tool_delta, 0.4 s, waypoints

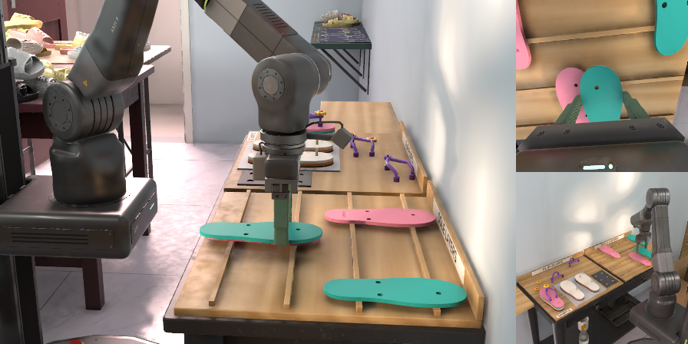R 36 398 1002, 0 100 0, -10 0 -100, 75. Base. Camera 459, 0 30 96, 100 1 0

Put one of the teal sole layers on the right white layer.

R506346491500500500494 B500500500
